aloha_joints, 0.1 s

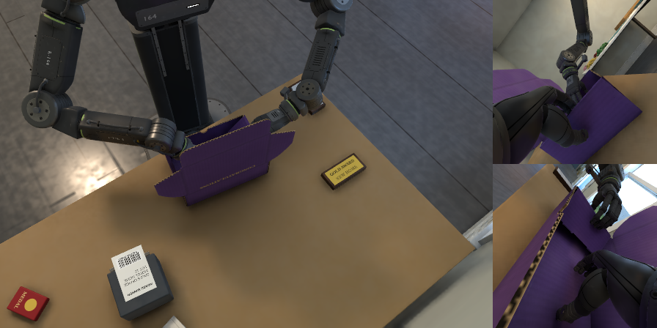R joints 37 38 -67 106 48 -48 -19, 448 -50 14, 21 -4 -98, 26 96 2, 68, tips 10 -2 104, 15 78 105, 3 80 105, -11 81 102, -23 81 90. L joints 31 55 -61 100 131 -36 -97, 430 107 61, 19 -51 -84, -4 85 -53, 31, tips 13 -18 104, 18 -63 105, 3 -62 105, -11 -60 103, -23 -61 92. Torso joints 736. Base. Camera 970 -151 1038, -43 19 -88, 38 92 1
[0.538, 0.956, -1.060, 1.749, 2.290, -0.629, -1.691, 0.39, 0.013, -0.018, 0.104, 0.018, -0.063, 0.105, 0.003, -0.062, 0.105, -0.011, -0.060, 0.103, -0.023, -0.061, 0.092, 0.643, 0.670, -1.165, 1.853, 0.833, -0.840, -0.324, 0.85, 0.010, -0.002, 0.104, 0.015, 0.078, 0.105, 0.003, 0.080, 0.105, -0.011, 0.081, 0.102, -0.023, 0.081, 0.090, 0.736, 0.000, 0.000, 0.000]

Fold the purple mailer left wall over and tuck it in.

[0.608, 0.964, -1.136, 1.765, 2.182, -0.594, -1.583, 0.31, 0.013, -0.025, 0.103, 0.018, -0.058, 0.104, 0.003, -0.060, 0.105, -0.011, -0.057, 0.103, -0.023, -0.058, 0.092, 0.643, 0.657, -1.175, 1.826, 0.830, -0.843, -0.331, 0.85, 0.013, -0.001, 0.104, 0.018, 0.080, 0.106, 0.003, 0.080, 0.105, -0.011, 0.081, 0.102, -0.023, 0.081, 0.089, 0.735, 0.000, 0.000, 0.000]
